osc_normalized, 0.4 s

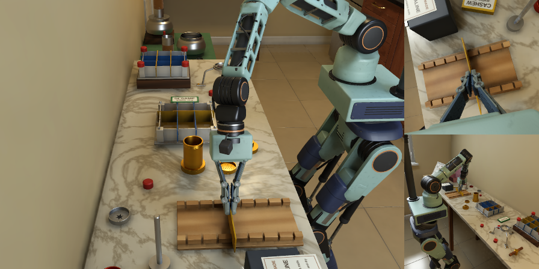R 486 447 55, 0 35 -94, 100 0 0, 2. Base. Camera 611 1157 704, -6 -85 -53, -100 7 1

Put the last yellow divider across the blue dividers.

[0.012, -0.077, 0.444, 0.003, -0.003, -0.072, 1.00, 0.000, 0.000, 0.000]
